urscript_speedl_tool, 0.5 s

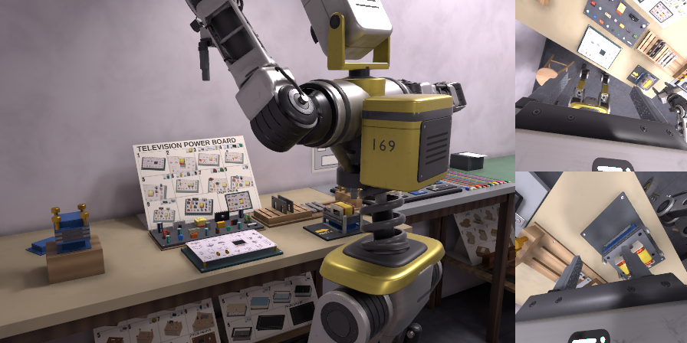R 304 382 1381, 0 100 0, -2 0 -100, 70. L -89 -3 1164, 0 100 0, 70 0 72, 110. Base. Camera 489, 0 22 98, 100 2 0

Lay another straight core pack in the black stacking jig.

speedl(in_tool([-0.063, -0.098, 0.030, -0.01, 0.00, 1.97]), a=5) # right
rq_move(0) # right
speedl(in_tool([0.000, 0.000, 0.000, 0.00, 0.00, 0.00]), a=5) # left
rq_move(0) # left
set_base([0.000, 0.000, 0.000])
